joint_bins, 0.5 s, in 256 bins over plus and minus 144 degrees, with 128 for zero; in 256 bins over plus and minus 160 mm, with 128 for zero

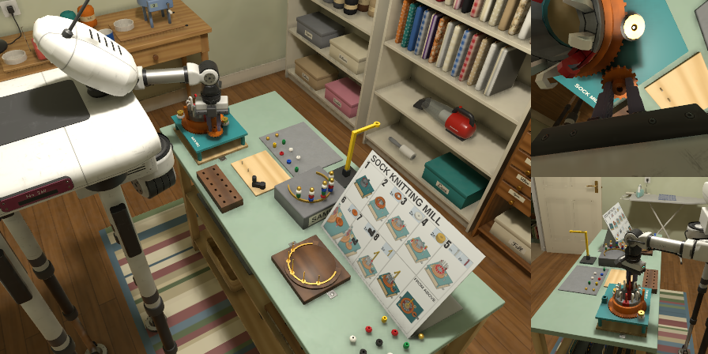R joints -104 107 81 122 71 88 -82, 544 252 114, 0 -1 -100, 89 -46 0, 20. Torso joints 547. Base. Camera 66 -939 1083, 36 62 -69, 86 -50 0

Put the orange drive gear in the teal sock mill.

128 127 130 129 130 126 128 33 128 128 128 128
